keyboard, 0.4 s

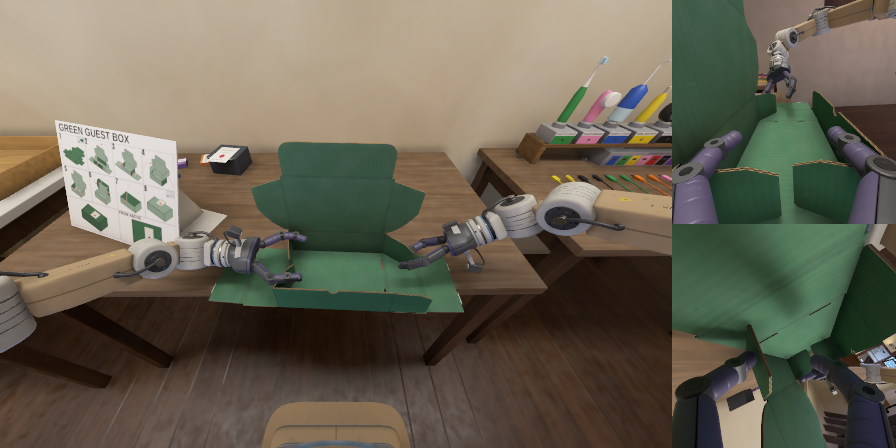R 166 430 326, -82 58 1, -33 -45 -83, 55, tips 0 -37 146, 0 35 147. L -85 404 312, 100 5 -1, -1 0 -100, 89, tips 0 54 146, 0 -52 146. Base. Head 0 44. Camera 485, 0 70 72, 100 0 0

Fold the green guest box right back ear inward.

R> a58 f1 s20 k4 e5 l2 x2 L> z3 index 0 -1 1
